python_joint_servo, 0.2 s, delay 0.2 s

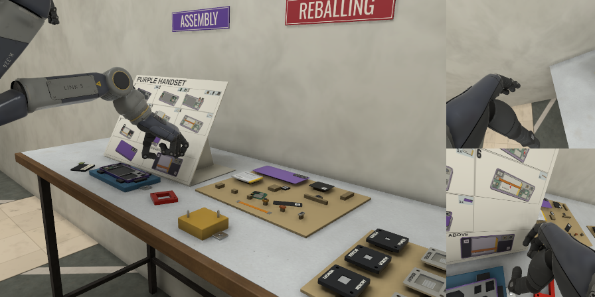R joints 29 -26 -14 119 -24 -59 46, 341 -289 67, 14 11 -98, 58 -82 0, 27, tips 16 18 106, 16 76 108, 6 44 74, -10 40 66, -22 39 59. L joints 61 91 -54 101 75 -96 35, 493 279 445, 0 0 -100, -100 0 0, 96, tips 15 12 123, 21 -106 124, 4 -106 125, -13 -107 122, -28 -104 102. Torso joints 670. Base. Camera -424 -785 335, 89 38 -25, 40 -92 1
right.servo_j([0.499, -0.457, -0.246, 2.078, -0.415, -1.036, 0.809])
right.gripper.move(0.027)
right.move_thumb(0.016, 0.018, 0.106)
right.move_index(0.016, 0.076, 0.108)
right.move_middle(0.006, 0.044, 0.074)
right.move_ring(-0.010, 0.040, 0.066)
right.move_little(-0.022, 0.039, 0.059)
left.servo_j([1.057, 1.588, -0.942, 1.767, 1.301, -1.675, 0.609])
left.gripper.move(0.096)
left.move_thumb(0.015, 0.012, 0.123)
left.move_index(0.021, -0.106, 0.124)
left.move_middle(0.004, -0.106, 0.125)
left.move_ring(-0.013, -0.107, 0.122)
left.move_little(-0.028, -0.104, 0.102)
torso.move(0.670)
base.move(0.000, 0.000, 0.000)

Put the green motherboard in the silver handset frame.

right.servo_j([0.618, -0.264, -0.160, 1.970, -0.414, -1.148, 0.902])
right.move_thumb(0.016, 0.018, 0.107)
right.move_ring(-0.010, 0.040, 0.065)
right.move_little(-0.021, 0.039, 0.059)
